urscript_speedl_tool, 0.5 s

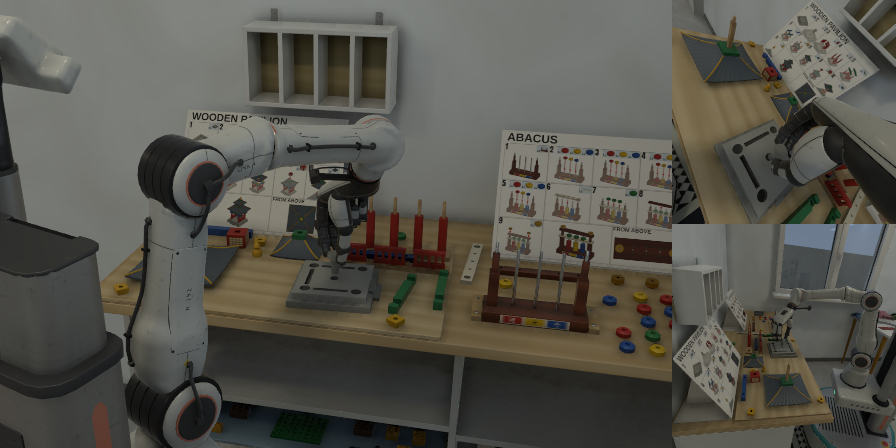R 5 650 1390, -1 100 -5, -37 4 93, 25, tips 21 43 176, 34 90 178, 9 89 178, -14 61 79, -31 59 72. Base. Camera 751, 0 39 92, 100 -1 0

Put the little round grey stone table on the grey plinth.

speedl(in_tool([0.001, 0.003, 0.024, 0.00, 0.00, 0.00]), a=5)
rq_move(235)
set_thumb([0.000, 0.000, 0.000])
set_index([0.000, 0.000, 0.000])
set_middle([0.000, 0.000, 0.000])
set_ring([0.000, 0.000, 0.000])
set_little([0.000, 0.000, 0.000])
set_base([0.000, 0.000, 0.000])
